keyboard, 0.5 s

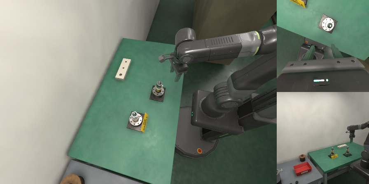R 166 570 411, 0 100 -1, -23 1 97, 56. Base. Camera 1683, -5 88 48, 100 6 0

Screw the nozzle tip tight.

> a1 f1
